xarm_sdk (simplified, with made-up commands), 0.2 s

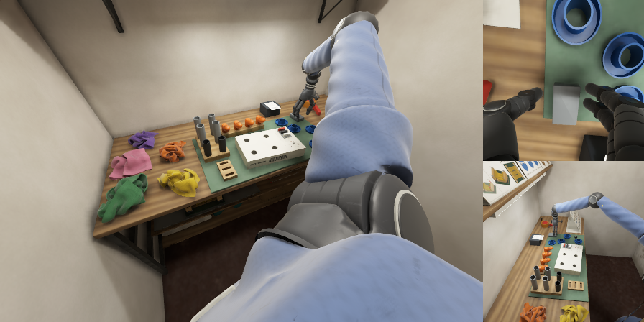R 533 -1124 68, 0 0 -100, 35 94 0, 76, tips 0 -50 176, 15 49 178, -15 49 178. Base. Head -46 44. Camera 111 -69 628, 50 -51 -70, -72 -70 0
arm.set_servo_cartesian([533.1, -1124.2, 68.2, 179.8, 0.0, 159.3])
arm.set_gripper_position(425)
arm.move_thumb(0.0, -49.9, 176.4)
arm.move_index(15.2, 48.6, 178.4)
arm.move_middle(-15.2, 48.8, 178.1)
base.move(0.0, 0.0, 0.0)
head.move(-46.0, 43.9)

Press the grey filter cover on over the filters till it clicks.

arm.set_servo_cartesian([533.2, -1125.5, 66.5, 179.9, 0.2, 159.3])
arm.set_gripper_position(424)
arm.move_thumb(0.0, -50.4, 177.1)
arm.move_index(15.2, 48.7, 178.5)
arm.move_middle(-15.2, 49.0, 178.1)
base.move(0.1, 0.1, 0.0)
